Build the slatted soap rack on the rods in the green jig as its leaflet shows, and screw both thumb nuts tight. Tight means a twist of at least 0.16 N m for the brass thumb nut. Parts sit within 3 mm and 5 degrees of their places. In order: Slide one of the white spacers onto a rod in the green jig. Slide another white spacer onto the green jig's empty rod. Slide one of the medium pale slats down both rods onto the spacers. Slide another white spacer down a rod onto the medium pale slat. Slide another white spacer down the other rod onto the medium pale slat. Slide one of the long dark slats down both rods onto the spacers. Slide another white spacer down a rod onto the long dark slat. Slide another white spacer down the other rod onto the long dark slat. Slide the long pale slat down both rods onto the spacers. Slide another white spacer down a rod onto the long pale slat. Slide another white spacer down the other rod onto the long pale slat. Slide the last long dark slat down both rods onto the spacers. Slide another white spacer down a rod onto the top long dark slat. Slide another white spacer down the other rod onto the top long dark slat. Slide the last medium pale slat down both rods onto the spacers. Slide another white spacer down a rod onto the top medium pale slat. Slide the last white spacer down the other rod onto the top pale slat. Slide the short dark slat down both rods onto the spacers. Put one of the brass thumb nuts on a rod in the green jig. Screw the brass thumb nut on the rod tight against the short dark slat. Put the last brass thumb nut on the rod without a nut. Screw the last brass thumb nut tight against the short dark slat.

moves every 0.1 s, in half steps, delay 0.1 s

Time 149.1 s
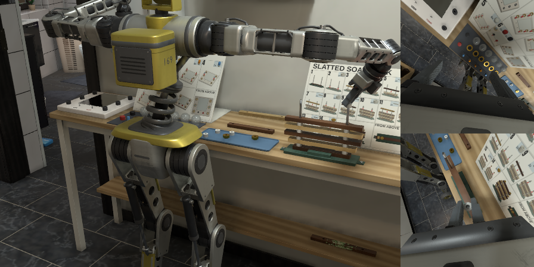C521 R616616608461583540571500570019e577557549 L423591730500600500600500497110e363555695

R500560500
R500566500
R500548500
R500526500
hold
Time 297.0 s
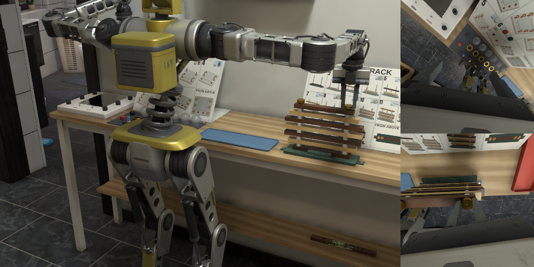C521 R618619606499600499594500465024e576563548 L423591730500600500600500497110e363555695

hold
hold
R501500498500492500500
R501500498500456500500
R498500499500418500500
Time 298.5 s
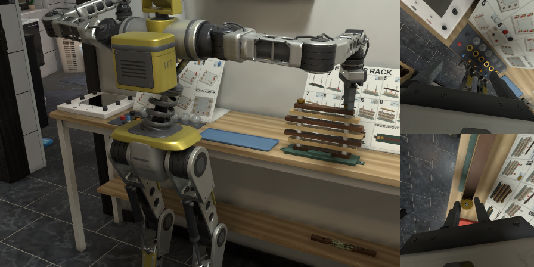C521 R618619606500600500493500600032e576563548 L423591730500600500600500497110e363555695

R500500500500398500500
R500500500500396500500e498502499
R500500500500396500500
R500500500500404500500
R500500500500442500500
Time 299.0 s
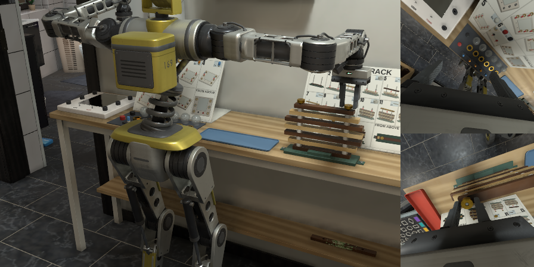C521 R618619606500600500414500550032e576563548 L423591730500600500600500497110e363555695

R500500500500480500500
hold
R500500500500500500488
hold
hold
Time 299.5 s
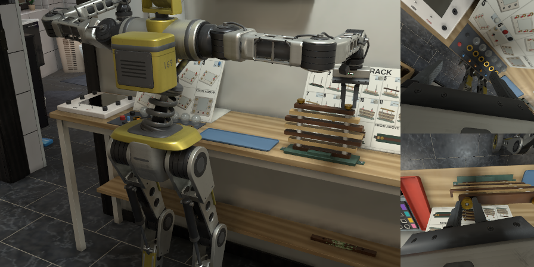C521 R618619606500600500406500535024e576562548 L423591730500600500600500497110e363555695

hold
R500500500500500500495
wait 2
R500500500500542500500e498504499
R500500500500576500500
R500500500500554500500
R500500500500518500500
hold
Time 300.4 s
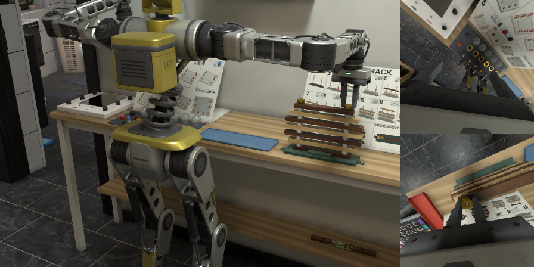C521 R618619606500600500425500566024e576563548 L423591730500600500600500497110e363555695

hold
R500500500500540500500
R500500500500574500500
R500500500500554500500
R500500500500520500500
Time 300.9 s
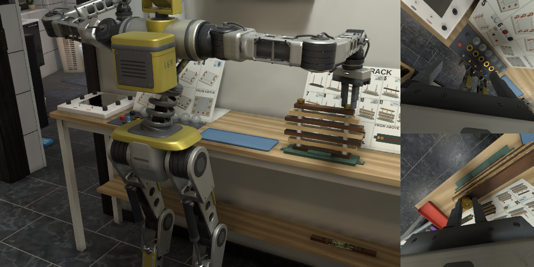C521 R618619606500600500450500587024e576562548 L423591730500600500600500497110e363555695

hold
hold
R499500502500540500500e499508502
R499500502500574500500
R499500502500554500500
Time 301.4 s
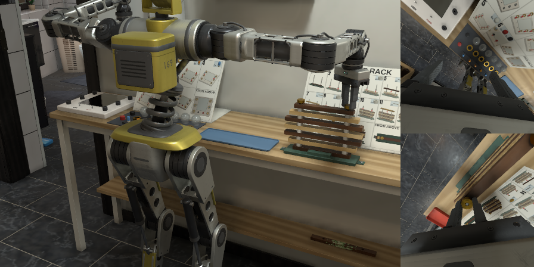C521 R618619606500600500465500594024e576563548 L423591730500600500600500497110e363555695

hold
R499500502500502500500
hold
R499500502500506500500
R499500502500540500500
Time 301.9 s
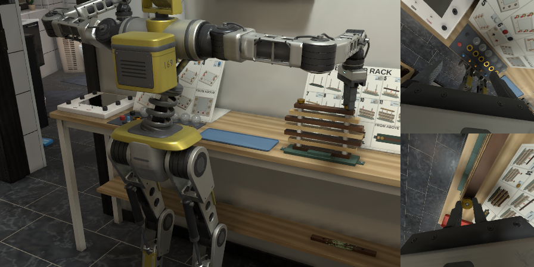C521 R618619606500600500489500599024e576563548 L423591730500600500600500497110e363555695

R499500502500570500500
R499500502500552500500
hold
hold
R499500502500500500500
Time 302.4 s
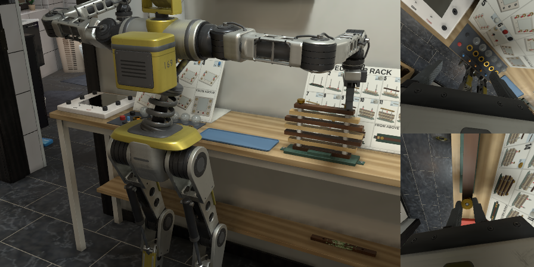C521 R618619606500600500525500597024e576563548 L423591730500600500600500497110e363555695

hold
R499500502500506500500
R499500502500540500500
R499500502500568500500e499506502
R499500502498552499500
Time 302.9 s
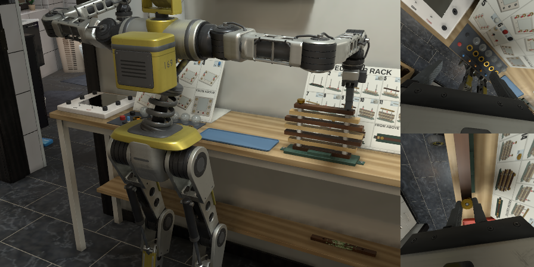C521 R618619606500600500545500590024e576562548 L423591730500600500600500497110e363555695

hold
R499500502500502500500
hold
R499500502500506500500
R499500502500540500500
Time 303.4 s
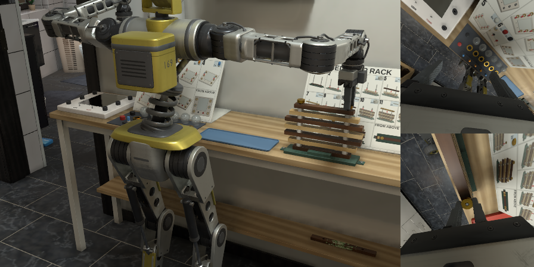C521 R618619606500600500559500581024e576563548 L423591730500600500600500497110e363555695

R499500502500568500500
R499500502500552500500
hold
hold
hold
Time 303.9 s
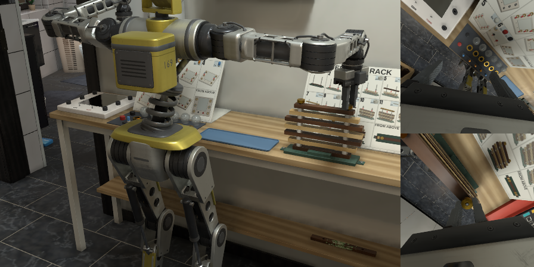C521 R618619606500600500583500555024e576563548 L423591730500600500600500497110e363555695

R501500503500540500500
R501500503500574500500
R501500503500554500500
hold
hold
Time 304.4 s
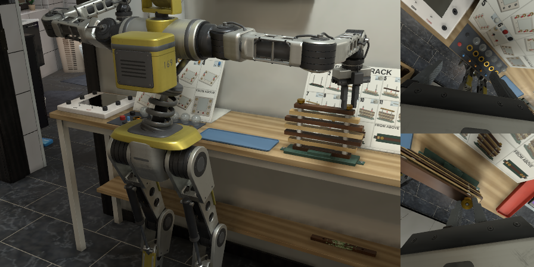C521 R618619606500600499598500522024e576562548 L423591730500600500600500497110e363555695

R501500503500500500500
hold
hold
R501500503500540500500e498508499
R501500503501574498500
R501500503501554498500
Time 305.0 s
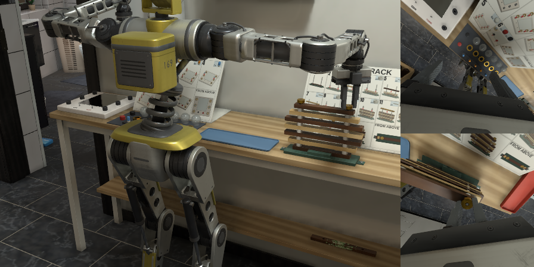C521 R618619606500600499600500494024e576563548 L423591730500600500600500497110e363555695

hold
R501500503500504500500
hold
R501500503500502500515
R501500503500500500508
hold
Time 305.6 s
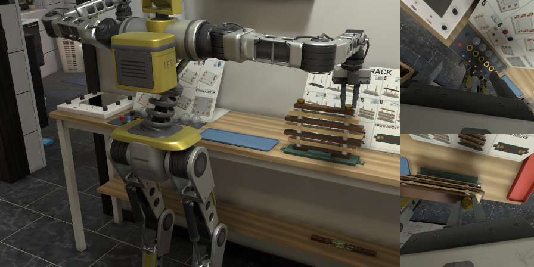C521 R618619606500600499599500485039e576563548 L423591730500600500600500497110e363555695

hold
R500500500500494500500
R500500500500458500500
R500500500502418501500
R500500500502400501500
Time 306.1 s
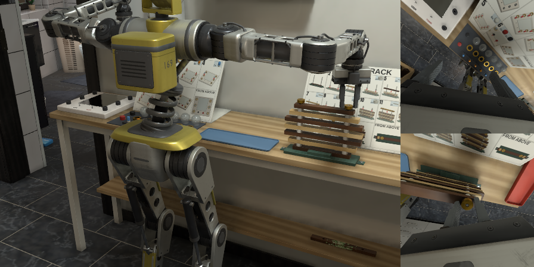C521 R618619606500600499600500499032e576563548 L423591730500600500600500497110e363555695

R500500500500398500500e499506502
R500500500500396500500
R500500500500396500500
R501500498500398500500
R500500500500398500500
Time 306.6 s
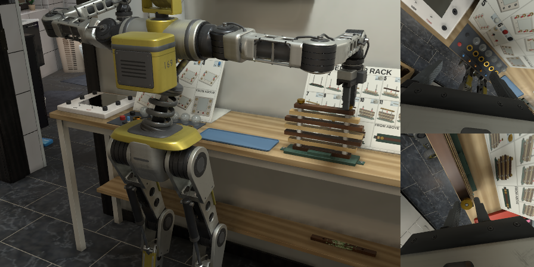C521 R618619606500600500557500582032e576563548 L423591730500600500600500497110e363555695

R500500500500396500500
R500500500500396500500e499504502
R500500500500396500500
R500500500500398500500
R500500500498398499500
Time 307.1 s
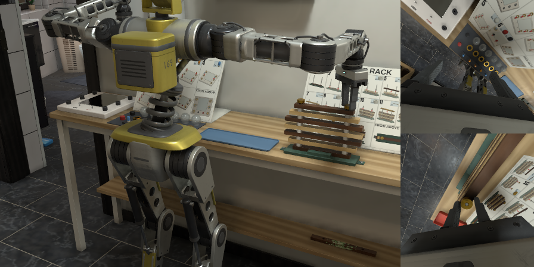C521 R618619606500600500454500589032e576563548 L423591730500600500600500497110e363555695

R500500500500396500500
R499500502499396502500e501502503
R500500500500404500500
R500500500500440500500
hold
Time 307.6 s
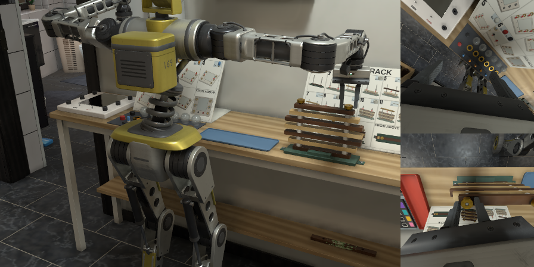C521 R618619606500600500402500518032e576562548 L423591730500600500600500497110e363555695

hold
R500500500500500500488
hold
hold
hold
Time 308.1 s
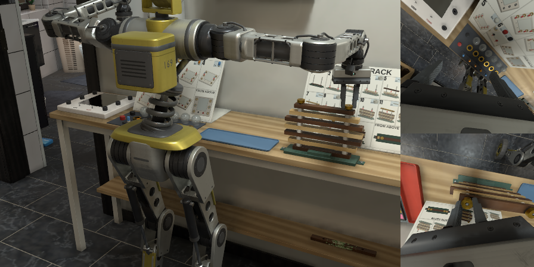C521 R618619606500600500401500514024e576562548 L423591730500600500600500497110e363555695

hold
R500500500500500500495
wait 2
R500500500500542500500
R500500500500576500500
R500500500500556500500
R500500500500522500500
hold
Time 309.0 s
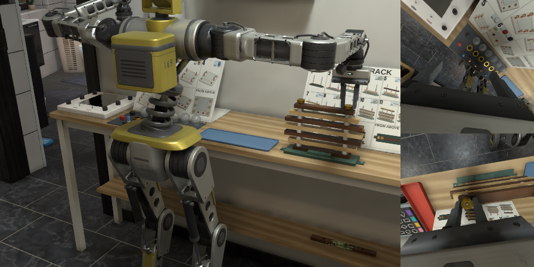C521 R618619606500600500412500547026e576562548 L423591730500600500600500497110e363555695

R500500500500502500493
R500500500500502500514
R500500500500502500510
hold
hold
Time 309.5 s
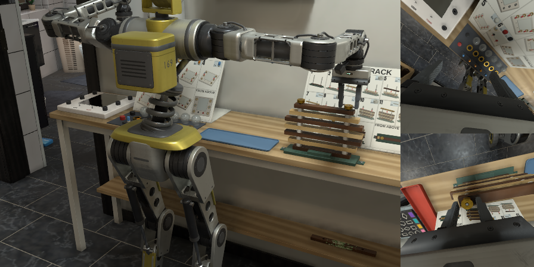C521 R618619606500600500413500549036e576562548 L423591730500600500600500497110e363555695

R500498500
R500490500e499510502
R499478497500500500540e497508497
R490468482500500500540
R479462464500500500540
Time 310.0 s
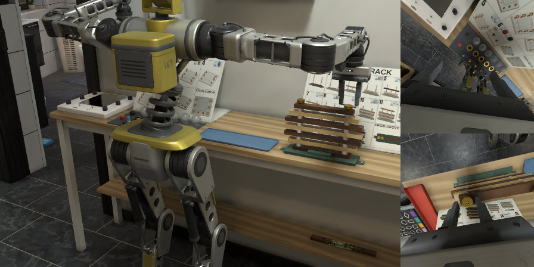C521 R618616606500600500413500549054e576563548 L423591730500600500600500497110e363555695

R466464443500500500540
R457470426500500500532
R452474417
R452474417e427484447
R453474420e422468449
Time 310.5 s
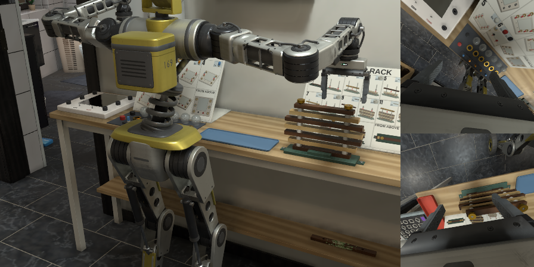C521 R606606585501600500413500549110e558564532 L423591730500600500600500497110e363555695

R455474425e420464459
R466480443e438474472
R481488465
R492496483
hold
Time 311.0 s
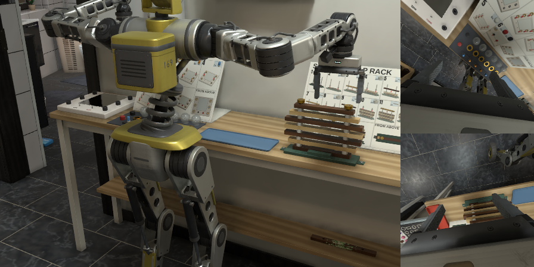C521 R598602572501600500413500549110e544558525 L423591730500600500600500497110e363555695

hold
R500500500
hold
hold
hold
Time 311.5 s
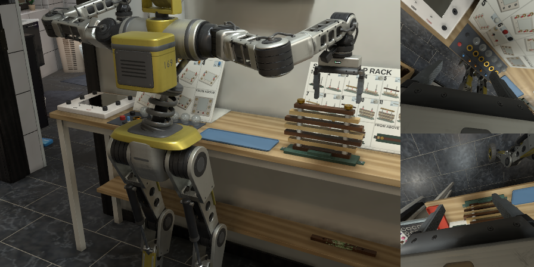C521 R598602572500600500413500549110e544558525 L423591730500600500600500497110e363555695

hold
hold
hold
hold
hold
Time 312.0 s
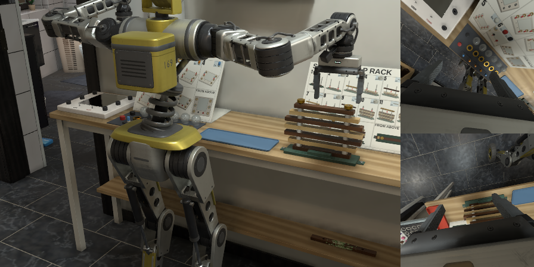C521 R598602572500600500413500549110e544558525 L423591730500600500600500497110e363555695

done
